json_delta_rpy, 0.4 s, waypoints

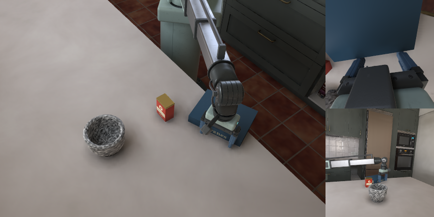R 957 224 21, 0 0 -100, 38 92 0, 94. Camera 1509 128 837, -61 -10 -78, -17 99 1

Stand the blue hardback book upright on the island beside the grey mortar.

{"arm": {"position": {"x": -9.9, "y": 14.3, "z": 0.2}, "rotation": {"roll": 0.4, "pitch": -0.3, "yaw": 2.2}}}
